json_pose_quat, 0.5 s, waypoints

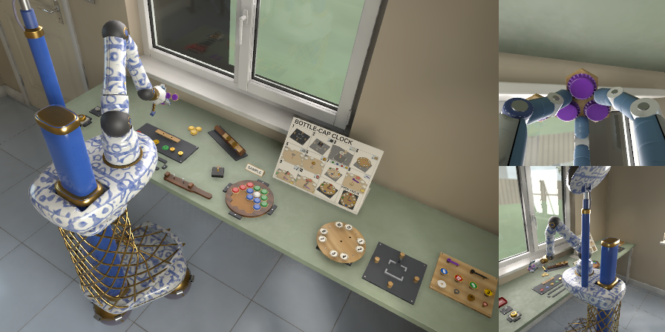R 527 196 162, 73 31 -61, -2 90 43, 31, tips 0 -22 147, 21 12 147, -21 12 147. Base. Camera -749 -1048 1352, 64 35 -69, 53 -84 6
{"arm": {"position": [0.527, 0.196, 0.162], "rotation": [0.389, 0.077, 0.895, 0.205], "gripper": 0.031, "thumb": [0.000, -0.022, 0.147], "index": [0.021, 0.012, 0.147], "middle": [-0.021, 0.012, 0.147]}, "base": [0.000, 0.000, 0.000]}

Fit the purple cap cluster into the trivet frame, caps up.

{"arm": {"position": [0.520, 0.067, 0.161], "rotation": [0.306, 0.380, 0.851, 0.192], "gripper": 0.017, "thumb": [0.000, -0.010, 0.142], "index": [0.006, 0.003, 0.140], "middle": [-0.007, 0.004, 0.141]}}
